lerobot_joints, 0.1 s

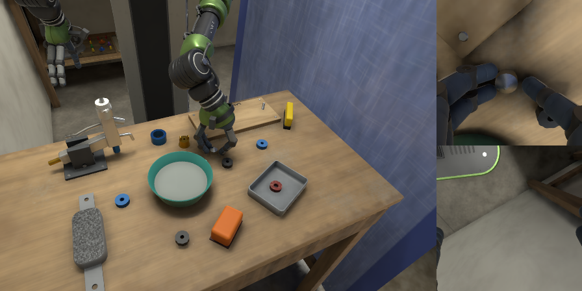R joints 0 -42 122 0 -110 0, 155 -221 106, 18 0 -98, 98 0 18, 126, tips 0 -75 146, 12 74 147, -12 74 147. L joints -14 -12 87 -42 -75 -85, 377 220 17, 1 0 -100, 34 94 0, 24, tips 0 21 146, 12 -20 146, -12 -19 147. Torso joints 816. Camera 923 180 563, -71 6 -70, 3 100 6
{"right_j1.pos": -0.3, "right_j2.pos": -42.4, "right_j3.pos": 122.3, "right_j4.pos": 0.1, "right_j5.pos": -109.7, "right_j6.pos": 0.4, "right_grip.pos": 100, "right_thumb_x.pos": 0.0, "right_thumb_y.pos": -74.9, "right_thumb_z.pos": 145.6, "right_index_x.pos": 11.5, "right_index_y.pos": 73.7, "right_index_z.pos": 146.7, "right_middle_x.pos": -11.5, "right_middle_y.pos": 73.7, "right_middle_z.pos": 146.7, "left_j1.pos": -14.0, "left_j2.pos": -12.1, "left_j3.pos": 87.3, "left_j4.pos": -41.5, "left_j5.pos": -74.7, "left_j6.pos": -84.7, "left_grip.pos": 19, "left_thumb_x.pos": 0.0, "left_thumb_y.pos": 21.3, "left_thumb_z.pos": 145.5, "left_index_x.pos": 11.5, "left_index_y.pos": -19.6, "left_index_z.pos": 146.5, "left_middle_x.pos": -11.5, "left_middle_y.pos": -19.4, "left_middle_z.pos": 146.6, "t1.pos": 816.0}

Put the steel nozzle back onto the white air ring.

{"right_j1.pos": -0.3, "right_j2.pos": -42.5, "right_j3.pos": 122.4, "right_j4.pos": 0.1, "right_j5.pos": -109.7, "right_j6.pos": 0.4, "right_grip.pos": 100, "right_thumb_x.pos": 0.0, "right_thumb_y.pos": -74.8, "right_thumb_z.pos": 145.6, "right_index_x.pos": 11.5, "right_index_y.pos": 73.6, "right_index_z.pos": 146.8, "right_middle_x.pos": -11.5, "right_middle_y.pos": 73.6, "right_middle_z.pos": 146.7, "left_j1.pos": -13.9, "left_j2.pos": -12.1, "left_j3.pos": 87.2, "left_j4.pos": -41.4, "left_j5.pos": -74.6, "left_j6.pos": -84.8, "left_grip.pos": 11, "left_thumb_x.pos": 0.0, "left_thumb_y.pos": 16.2, "left_thumb_z.pos": 145.5, "left_index_x.pos": 11.5, "left_index_y.pos": -14.5, "left_index_z.pos": 146.5, "left_middle_x.pos": -11.5, "left_middle_y.pos": -14.4, "left_middle_z.pos": 146.7, "t1.pos": 816.0}
